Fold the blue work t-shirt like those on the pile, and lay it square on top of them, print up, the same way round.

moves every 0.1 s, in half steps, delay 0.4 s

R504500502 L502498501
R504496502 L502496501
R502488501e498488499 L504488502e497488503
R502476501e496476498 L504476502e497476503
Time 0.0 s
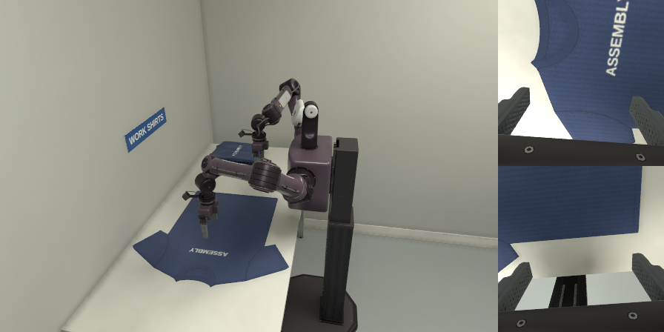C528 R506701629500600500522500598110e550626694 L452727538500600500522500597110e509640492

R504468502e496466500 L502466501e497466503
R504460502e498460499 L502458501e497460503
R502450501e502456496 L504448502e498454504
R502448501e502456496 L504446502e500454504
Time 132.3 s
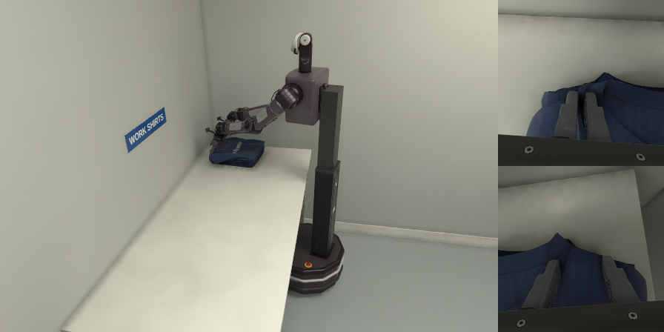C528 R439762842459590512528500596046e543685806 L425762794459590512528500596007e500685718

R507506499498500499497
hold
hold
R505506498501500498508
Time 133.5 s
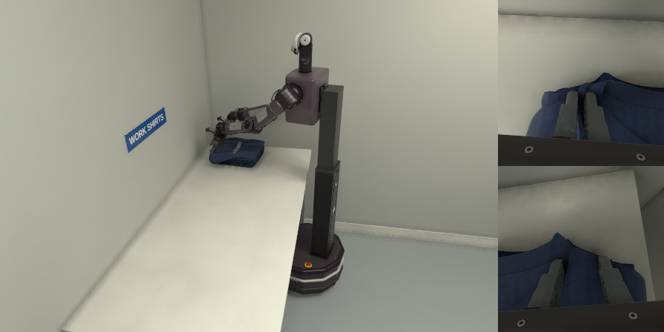C528 R439762842459590512528500596038e543685806 L425762794459590512528500596007e500684719

hold
R507506499500500500497
hold
R507504499498502499497
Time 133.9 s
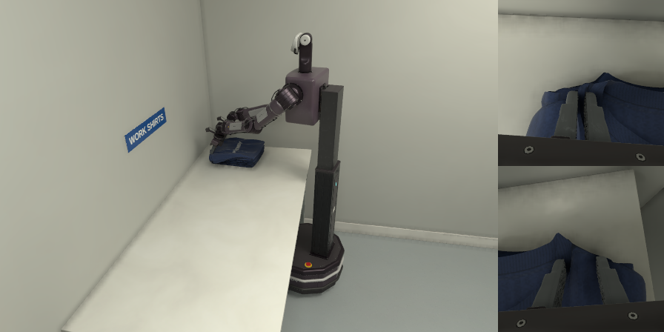C528 R439762843459590512528500596033e543685806 L425762794459590512528500596007e500685719

hold
R505506498501500498497
hold
R507504499501500498497
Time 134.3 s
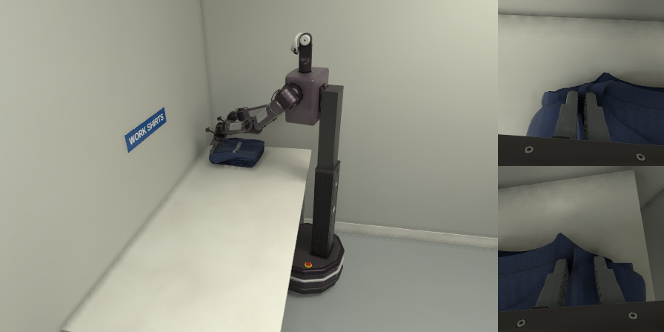C528 R439762842459590512527500596028e543685806 L425762794459590512528500596007e500685719

hold
R507506499500500500497
hold
R507506499501500498497
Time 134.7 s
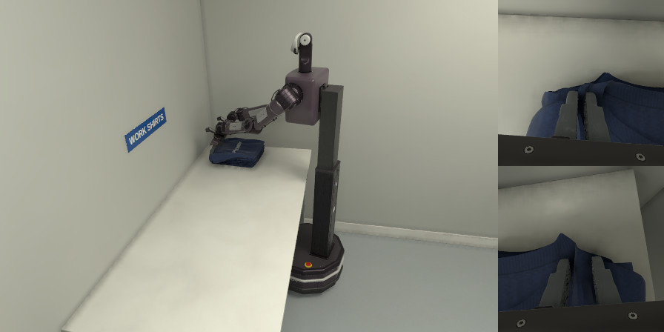C528 R439762842459590512528500596024e543685806 L425762794459590512528500596007e500685719

hold
R507506499499500497497
hold
R507506499500500500497
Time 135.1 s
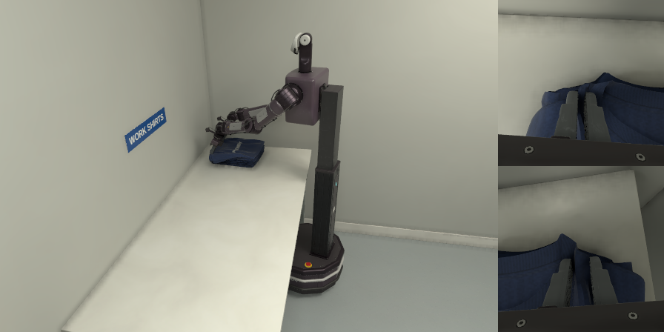C528 R439762842458590512528500596019e543685806 L425762794459590512528500596007e500685718

hold
R507506499501502498497
hold
R505506498501500498497
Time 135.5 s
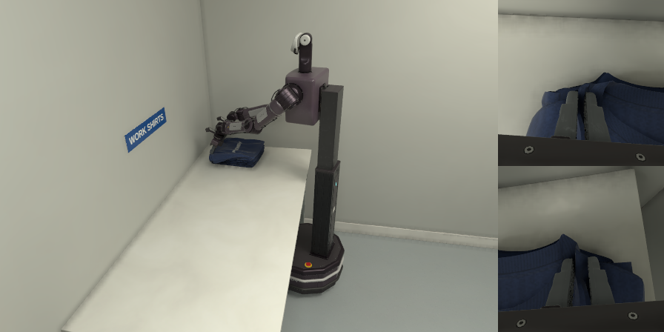C528 R439762842459591512527500596015e543685806 L425762794459590512528500596007e500685719

R506506496
R506506496
R506506496
R504506495
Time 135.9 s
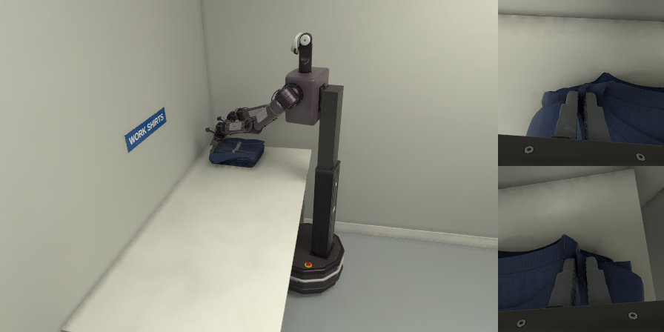C528 R439762842459590512528500596011e543685806 L425762794459590512528500596007e500685719

R505506494
R505506494498500499500
R505506494498500499497
hold
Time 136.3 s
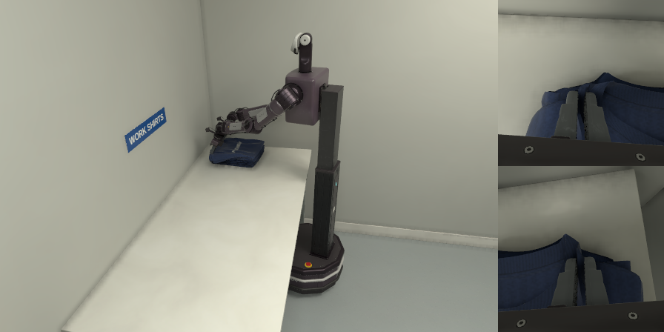C528 R439762842459590512528499596008e543685806 L425762794459590512528500596007e500685719

R504506491
hold
hold
R506506492
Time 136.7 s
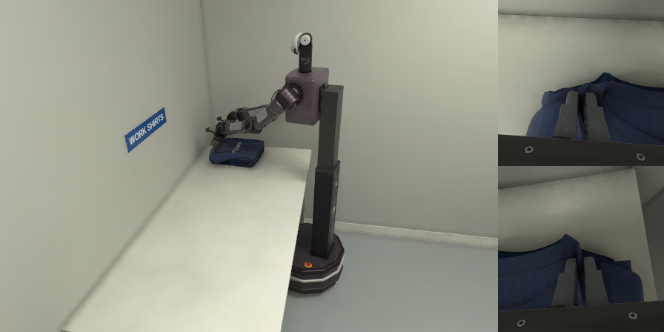C528 R439762842459590512528500596008e543685806 L425762794459590512528500596007e500685719

R504506491
R504506491500500500508
hold
R504506491
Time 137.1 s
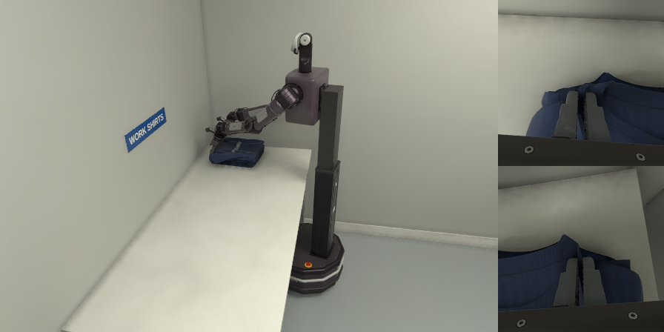C528 R439762841459590512528500596005e543685806 L425762794459590512528500596007e500685719

R504506491499498497500
hold
R504506491
hold
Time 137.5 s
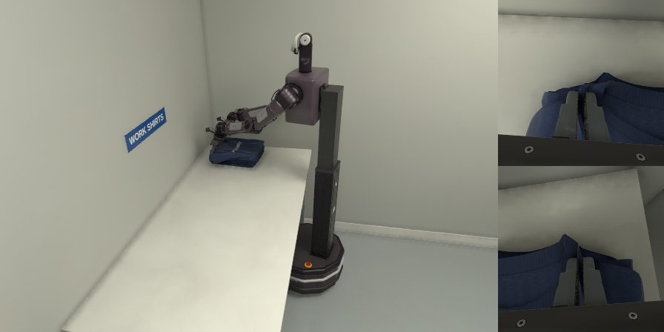C528 R438762841459590513529500596005e543686805 L425762794459590512528500596007e500685719

R502506490
R503506488
L504506495501500498497
hold
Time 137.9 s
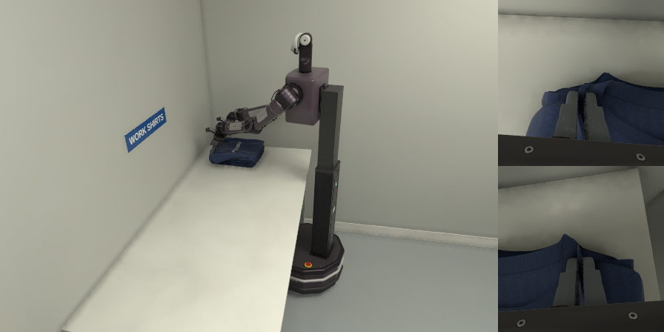C528 R438762840459590512528499596005e543685805 L425762794459590512528500596007e500685719

R504506491
hold
hold
hold
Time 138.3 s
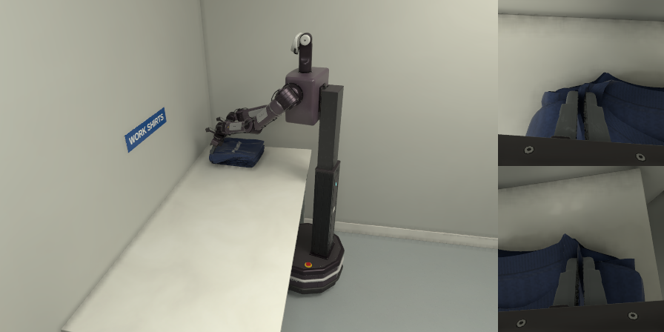C528 R438762840459590512528499596005e543685805 L425762794459590512528500596007e500685718

hold
L505508494498500499508
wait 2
L505506494501500498500
R506504492500500500492 L505506494501500498492
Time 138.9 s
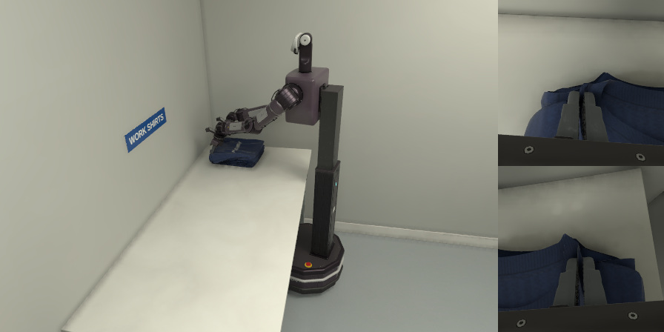C528 R438762840459590512528499596005e543685805 L425762794459590512528500596004e500685718

R509496491499500502500 L508498492500500500500
R515488491500500504500 L513490490501500503500
R518482493500500504500 L517482490502500505500
R521476492502500505497 L519476491501500507500
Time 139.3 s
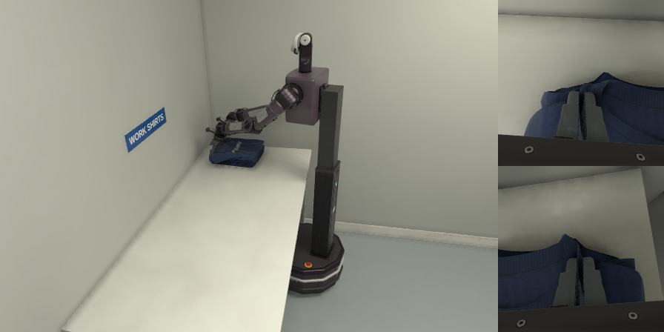C528 R438762839459590512528499596005e543685805 L425762794459590512528500596004e500685718

R521472492503500508500 L521474492501500507500
R523476493503500508500 L521474492501500507500
R522474495501500507500 L522474490503500508500
R523474493501500507500 L523474493503500508500
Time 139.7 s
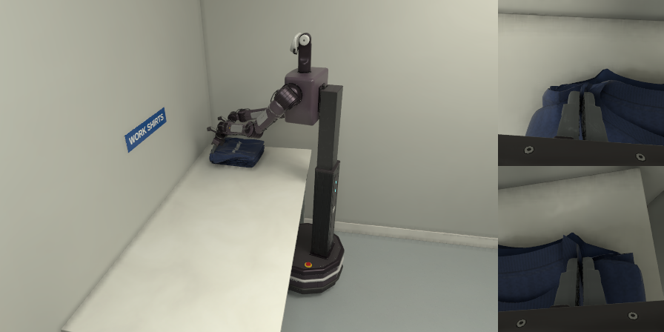C528 R440759838457589513528500596004e548691803 L427760793456589513528500596003e502689713

R526472492503500508500 L524472491503500508500
R528470491505498509500 L526468492502500510500
R528468491503498508500 L528468491502500510500
R530468491502500510500 L528468491502500510500
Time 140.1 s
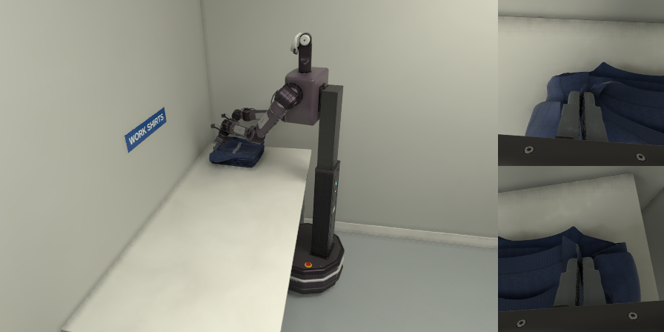C528 R445754837451586514528500596004e557698801 L432754792451586514528500596003e503694706

R530468491504500511500 L531468490502500510500
R530468491504500511500 L531466490502500510500
R531464490502500510500 L531466490502500510500
R534464489502500510500 L533466490504500511500
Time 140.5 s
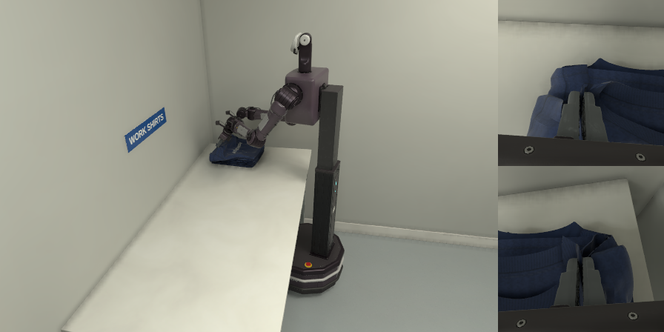C528 R451747835446583516528500596004e566703799 L437747790446582516528500596003e504697699

R534464489504500511500 L533464490504500511500
R535464489504500511500 L533462490504500511500
R535464491504500511500 L535462489502498510500
R535464491504500511500 L535464489501498512500
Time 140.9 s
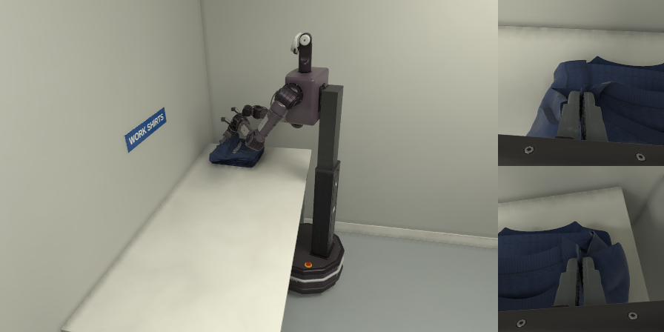C528 R457740834439578517528500596004e575707795 L444740788440578518528500596003e502697692

R535464489504500511500 L535464489503500512500
R535464489501500512500 L535464489504500511500
R535464489501500512500 L535462489502500510500
R535464489504500511500 L535462489502500510500
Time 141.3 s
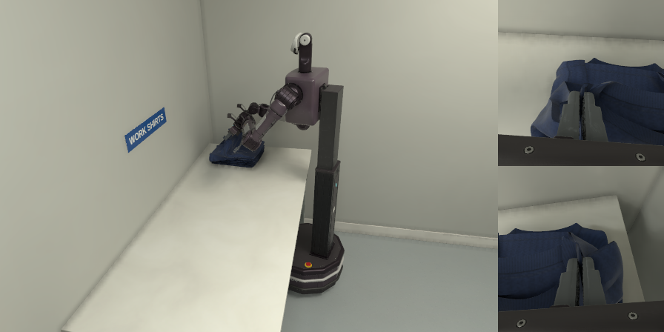C528 R465732832433572520528500596004e584709792 L452732787433572519528500596003e497694687

R535464489504500511500 L535464489504500511500
R535464489504500511500 L535466489502500510500
R535466489504500511500 L535466489502500510500
R535466491504500511500 L535466489502500510500
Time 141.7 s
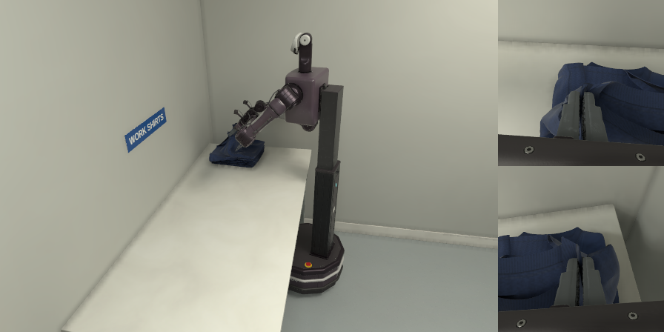C528 R472724830427566521528500596004e593711787 L459724784428566521528500596003e489687684

R533466490502500510500 L535466491502500510500
R534468489502500510500 L535468491502500510500e481464518
R533468490502500510500 L533468490502500510500
R531468490503500508500 L531468490503500508500
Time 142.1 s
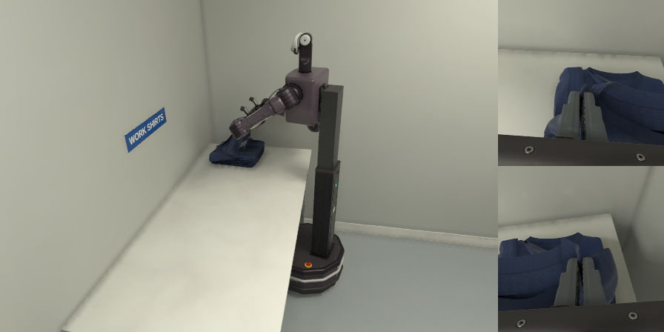C528 R480717828422559523528500596004e602710783 L467717782423559523528500596003e481676686

R528470491503500508500 L528470491503500508500
R528472491503500508500 L528474491503498508500
R527474493503500508500 L528474491501498507500
R526474492503500508500 L527474493501500507500
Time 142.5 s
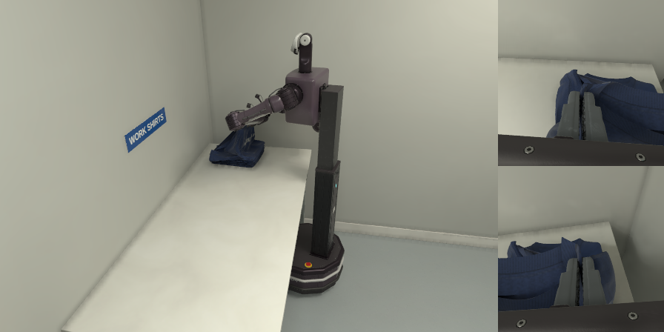C528 R487710826418553524528500596004e609709779 L474710781419553524528500596003e476667691

R525476494503500508500 L523476493501500507500
R523478493501500507500 L523478493501500507500
R521482492502500505500 L521480492501500507500
R518482495502500505500 L517484492502500505500
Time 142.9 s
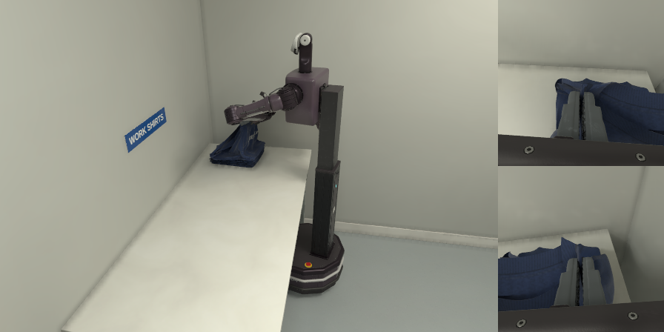C528 R493704824416547525528500596004e616708776 L480704779416548524528500596003e474660695

R511488496 L511490496
hold
hold
hold
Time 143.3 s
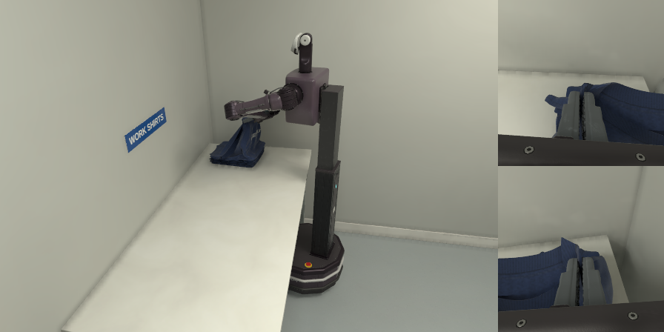C528 R497700823413543525528500596004e621705773 L484700778413543525528500596003e474655700

hold
hold
hold
R504500500 L503498499
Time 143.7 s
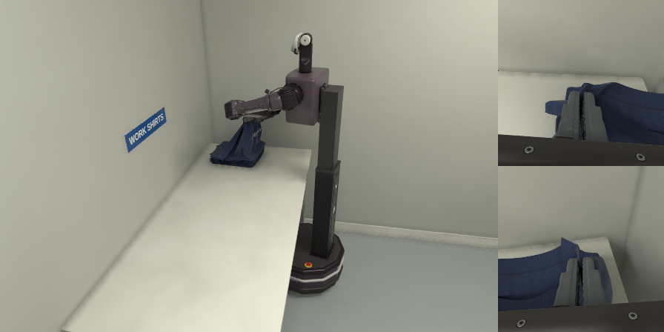C528 R498699823413542525528500596004e622705772 L485699778413543525528500596003e474654701

hold
L503500499
hold
hold
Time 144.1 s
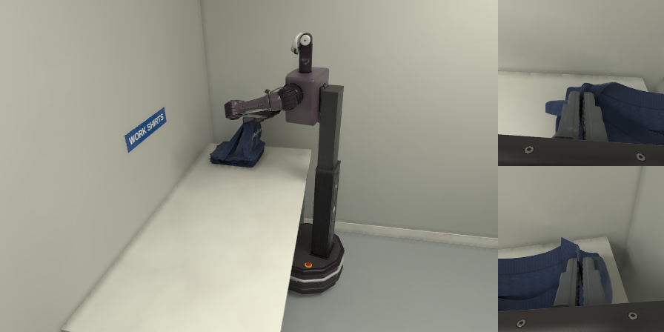C528 R498699823413542525528500596004e622705772 L485699778413543525528500596003e474654701

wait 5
R495504496500498500500 L497504501501502498500
R489510495499496497500 L491510505502504496500
R485514495497494497500 L486514507502506496500
R485514495495494496500 L485516509502508495500
R484518497494494495500 L487518510503508493500
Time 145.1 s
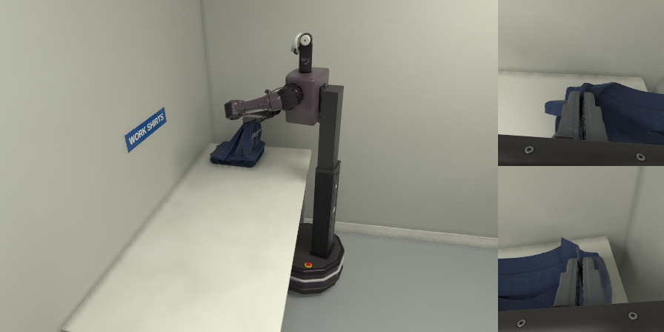C528 R498699823413542525528500596004e622705772 L485699778413543525528500596003e474654701

R482518496495492496500 L486518511501508492500
R480520496496492494500 L484520512501508492500
R478522495494492493500 L482522512503508493500
R476522494492492494500 L482522512503508493500
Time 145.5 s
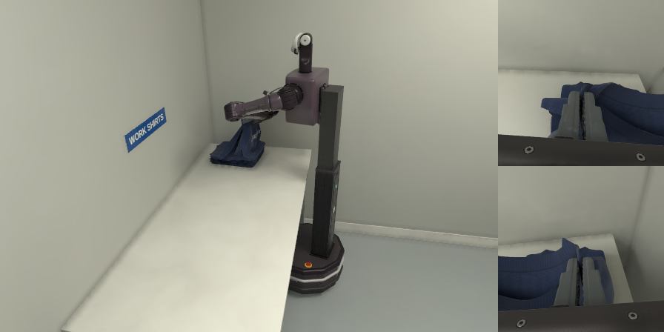C528 R495702822413545521524502597004e619706776 L482702780416545529532498595003e473656697

R476522496492492494500 L481522513504510491500
R475524498494490493500 L478526514502508490500
R475526498494490493500 L478526514502508490500
R475526498492492492500 L478526514504510491500
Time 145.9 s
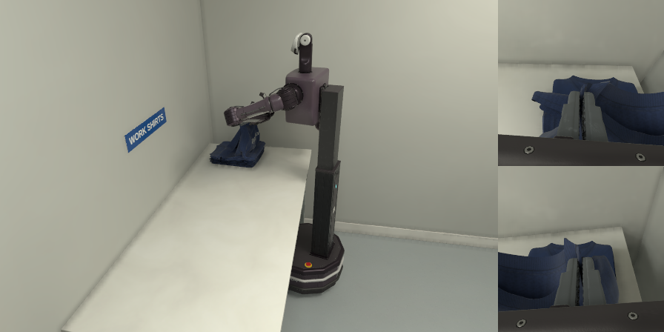C528 R490707822414549514519505598004e613709781 L478707783420550534537495593003e474661691

R475526498491492491500 L478526514504510491500
R473526497491492491500 L476526514504508491500
R472526499492492492500 L476528514505508489500
R472526499492492492500 L476528514503508488500
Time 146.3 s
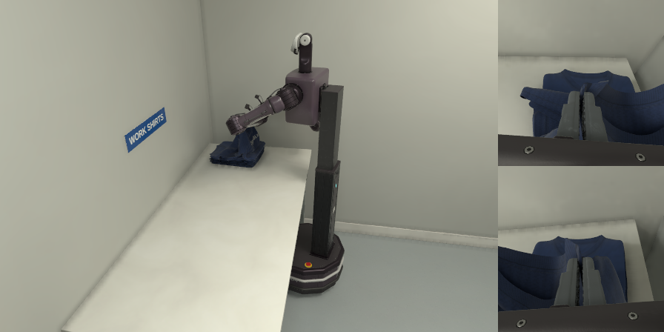C528 R484713821416554505513510599004e605710786 L473713787427555540542490590003e478671684

R472526499492492492500 L477528512502508490500
R473526501492494492500 L475526511502506490500
R475528502492496492500 L475526511502504490500
R475526502494496493500 L478526510502504490500
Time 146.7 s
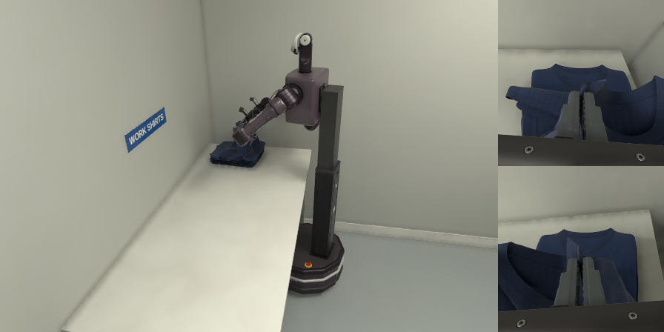C528 R478719821420559497508516598004e596710792 L468719790434559546546484587003e487684677

R475524502494496493500 L478526510502504490500
R476524505494496493500 L477526507501504492500
R476526505496498494500 L478524505501504492500
R479524504496498494500 L480522506501504492500e506504516
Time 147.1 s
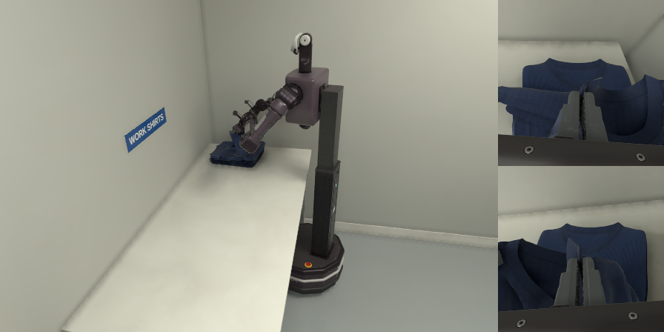C528 R471725822424564490504521598004e588709796 L462725793441564549549479585003e496693675

R479522502496498494500 L480522506501502494500
R481520504496498494500 L480520506501502494500
R482520505496498494500 L482520505501502494500
R483516503 L485518504501502494500
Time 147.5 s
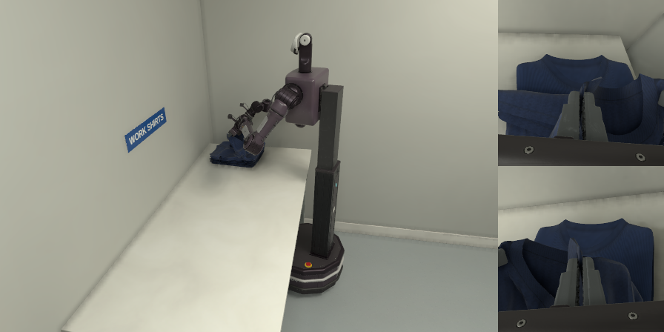C528 R465731823427567485503525597004e581708800 L456731795447567552549475583003e500696677

R486514502497500497500 L485516504500500496500
R488514501498500495500 L486514502500500496500
R489512500 L488510501500500496500
L496504500
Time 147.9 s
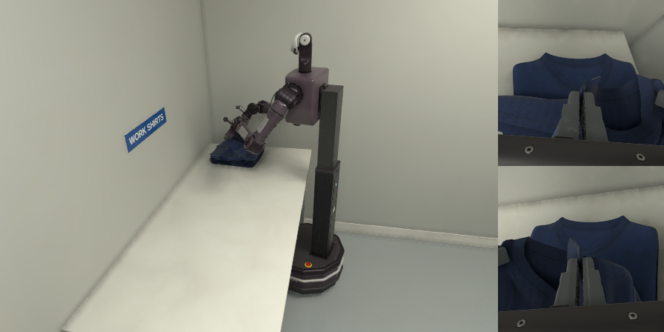C528 R460737824431570482503528596004e575705803 L451737797451570553549472582003e501697680

R500500500
hold
hold
hold
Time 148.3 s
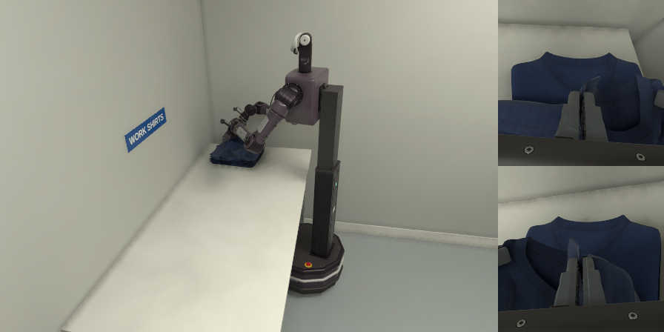C528 R457740825433572481503529596004e572704805 L448740798454572552548471582003e501697683

hold
R503498499498500499500
hold
hold
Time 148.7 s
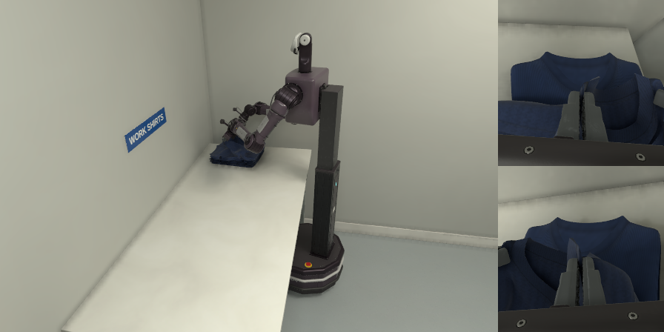C528 R457740825433572481503529596004e572704805 L448740798454572552548471582003e501697683

hold
R496502498501500498500 L496504500499500497500
R490508502499500497500 L491510500
R487512505500500496500 L487512501499500497500
R486514507500500496500 L485514500498500495500
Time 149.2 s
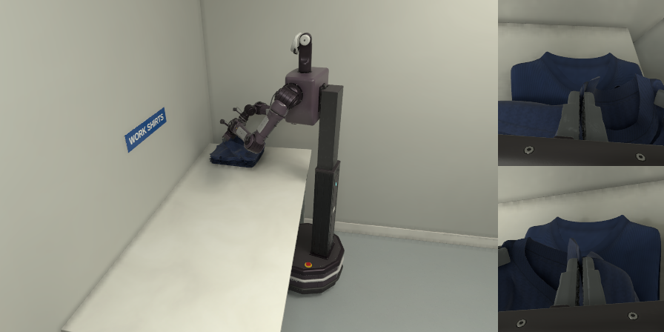C528 R457740825433572480503529596004e571704805 L448740798454572552548471582003e501697683

R485516509500500496500 L483516499498500495500
R486516511499500493500 L482518496498500495500
R485518513499502493500 L480518496498498495500
R484518512501502494500 L478518495496498494500
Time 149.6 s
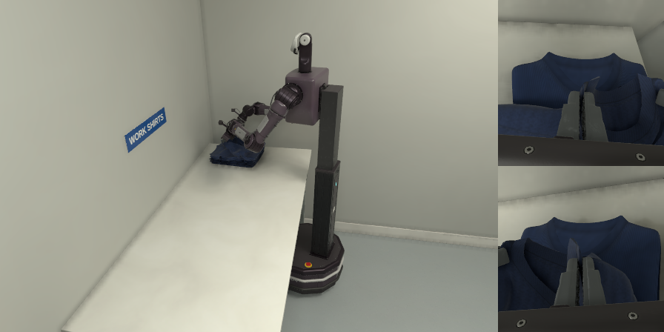C528 R454743826435574480504529596004e569702806 L445743798456574551548471583003e501697685

R483520514501502494500 L476520494496498494500
R482520516501502494500 L477520492496498494500
R484520517501502492500 L479520493496498494500
R484518517501502492500 L476518494495498496500
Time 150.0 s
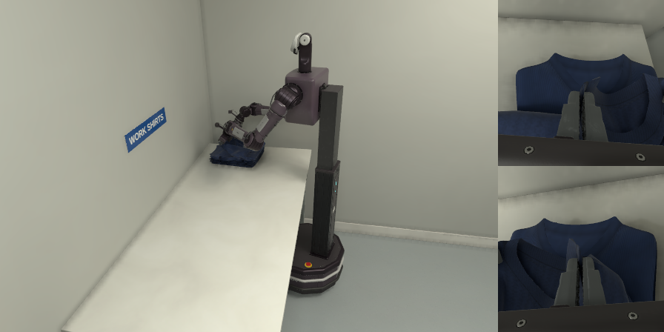C528 R451747829439577480506530595004e564699809 L441747798459577549546470584003e500696689

R485518515503502493500 L479520493494498495500
R485516515505504494500 L480520491494498495500
R486516516505504494500 L480518491493496497500
R487516514505504494500 L480516491492496499500
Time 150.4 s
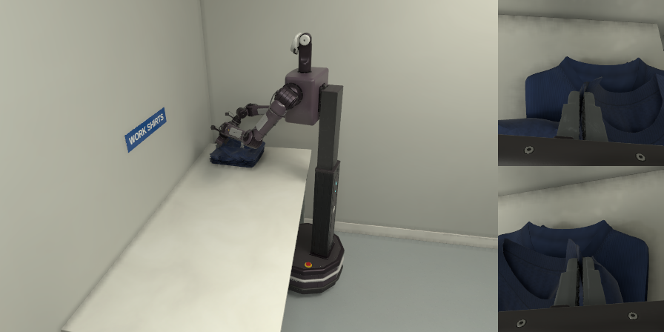C528 R446752833443580481509529595004e557694812 L435752797462580546543471586003e499695693

R488514512505506494500 L482514492490496498500
R489512510508506492500 L485514495491494496500
R491512509509506491500 L487512494488494497500
R495508506509506491500 L492510494490494498500
